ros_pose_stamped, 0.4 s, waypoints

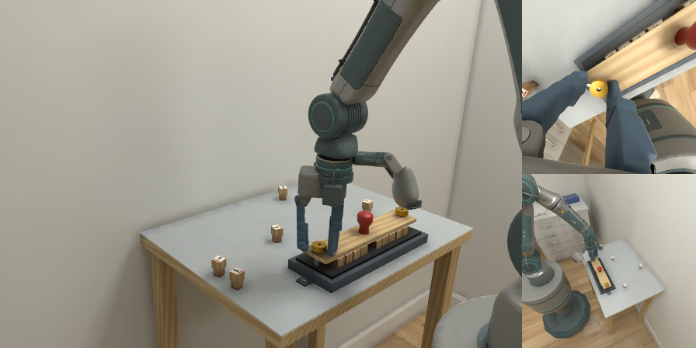R 413 -50 63, 0 0 -100, -83 -56 0, 35. Camera -35 643 494, 63 -70 -34, -74 -67 2
pose: {position: {x: 0.4128, y: -0.0502, z: 0.0634}, orientation: {x: -0.884, y: 0.468, z: 0.001, w: 0.002}}
gripper: {position: 0.0349}

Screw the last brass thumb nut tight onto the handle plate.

pose: {position: {x: 0.4198, y: -0.0520, z: 0.0627}, orientation: {x: -0.966, y: 0.260, z: 0.002, w: -0.002}}
